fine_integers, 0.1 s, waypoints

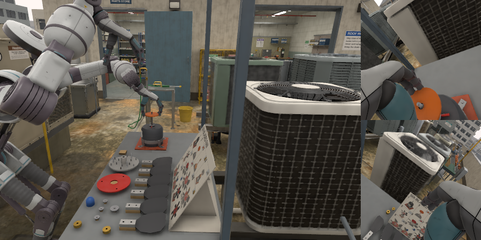R 619 -273 564, 0 0 -100, 100 0 0, 119, tips 21 -14 152, 30 130 154, 6 130 155. L 723 141 214, 0 0 -100, -97 -23 0, 79, tips 22 -10 153, 34 -109 155, 8 -109 154. Base. Camera 752 -1294 637, 10 94 -31, 99 -10 2
61874,-27336,56386,22205,22218,52,11900,2127,-1357,15191,2995,12958,15361,574,13027,15451,72260,14125,21412,24558,-19519,9,7858,2196,-959,15341,3368,-10851,15473,825,-10864,15443,0,0,0

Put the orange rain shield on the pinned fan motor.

61830,-27345,56472,22219,22215,5,11900,2124,-1353,15192,2996,12954,15362,572,13022,15453,72236,14119,20091,24691,-19473,96,6511,2236,-2738,15301,3283,-9905,15476,841,-9838,15335,-1,-58,10
